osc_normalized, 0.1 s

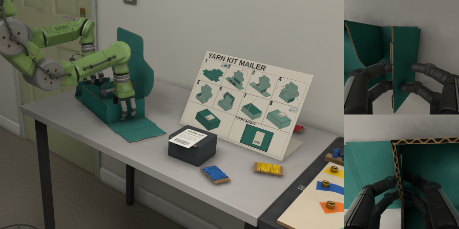R 531 -92 19, 10 1 -99, 3 100 1, 0, tips 18 -6 145, 18 8 146, -18 7 144, -18 -7 143. L 543 212 45, 1 -28 -96, 2 96 -28, 16, tips 18 23 130, 18 -9 128, -18 -9 129, -18 7 122. Base. Camera -149 -1330 642, 54 74 -40, 82 -57 5

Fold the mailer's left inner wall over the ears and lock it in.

[0.000, 0.000, 0.000, 0.000, 0.000, 0.000, 1.00, 0.000, 0.000, 0.000, 0.000, 0.000, 0.000, 0.000, 0.000, 0.000, 0.000, 0.000, 0.000, 0.000, 0.002, 0.009, 0.000, 0.000, 0.000, 0.98, 0.000, 0.000, 0.000, 0.000, 0.000, 0.000, 0.000, 0.000, 0.000, 0.000, 0.001, 0.007, 0.000, 0.000, 0.000]
